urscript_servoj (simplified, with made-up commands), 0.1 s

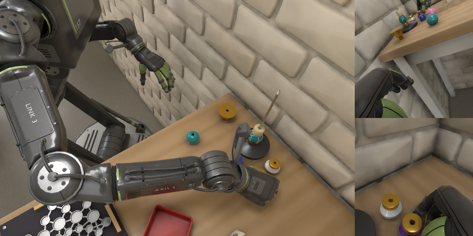R joints 56 55 -62 75 67 -39 51, 631 -347 917, 18 46 -87, 93 -38 0, 22, tips 15 21 125, 15 71 125, 7 44 64, -10 42 58, -22 41 52. L joints -25 3 -30 136 -1 -60 1, 289 -7 862, 16 -28 -95, -87 41 -27, 96, tips 15 12 123, 21 -106 124, 4 -106 125, -13 -107 122, -28 -104 102. Torso joints 456. Base. Camera 434 -613 1553, -6 56 -83, 99 11 1
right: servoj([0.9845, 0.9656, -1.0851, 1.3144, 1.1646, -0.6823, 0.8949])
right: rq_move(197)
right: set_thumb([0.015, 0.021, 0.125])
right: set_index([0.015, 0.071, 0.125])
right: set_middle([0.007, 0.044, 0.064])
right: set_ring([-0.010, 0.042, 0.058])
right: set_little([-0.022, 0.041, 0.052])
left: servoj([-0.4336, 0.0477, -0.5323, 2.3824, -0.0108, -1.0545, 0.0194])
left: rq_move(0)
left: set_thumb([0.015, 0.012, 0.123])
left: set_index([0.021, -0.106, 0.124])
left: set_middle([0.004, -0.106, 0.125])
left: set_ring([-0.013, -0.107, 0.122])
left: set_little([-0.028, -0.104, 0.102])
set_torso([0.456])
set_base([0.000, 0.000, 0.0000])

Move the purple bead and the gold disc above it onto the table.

right: servoj([0.9800, 0.9660, -1.0857, 1.3141, 1.1629, -0.6795, 0.8958])
right: rq_move(193)
right: set_thumb([0.015, 0.019, 0.125])
right: set_index([0.015, 0.073, 0.125])
right: set_little([-0.021, 0.041, 0.053])
set_base([0.000, 0.000, 0.0001])
